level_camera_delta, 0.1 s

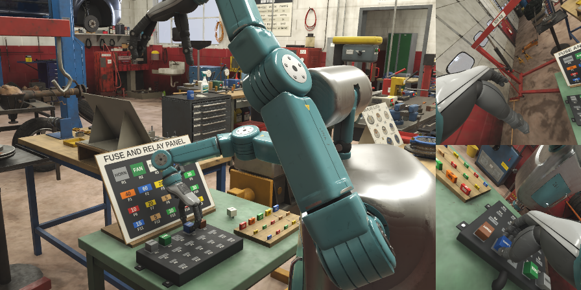R -82 570 1193, 1 100 -1, 76 -1 -65, 21, tips 14 27 124, 24 64 125, 8 64 125. L -116 30 881, -10 100 2, 98 10 -19, 96, tips 15 12 123, 21 -106 124, 4 -106 125. Base. Camera 639, 0 25 97, 100 -2 0

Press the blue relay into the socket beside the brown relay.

R502517501500500499485t504534486i498484494m498483492 L499501501500500500500 B500500500
